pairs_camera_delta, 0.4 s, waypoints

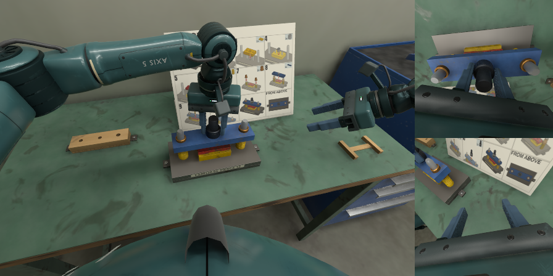R 297 -54 521, -66 17 73, 49 -63 60, 70. L 15 -23 488, 0 68 74, -99 -8 7, 38. Base. Head 0 47. Camera 1307, 0 -68 -73

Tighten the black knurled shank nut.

R: position x=+0 y=+0 z=+0 | L: rotation rx=-0.5 ry=+4.3 rz=+4.5 grip=-12 | base forward=+0 left=+0 turn_left=+0.0
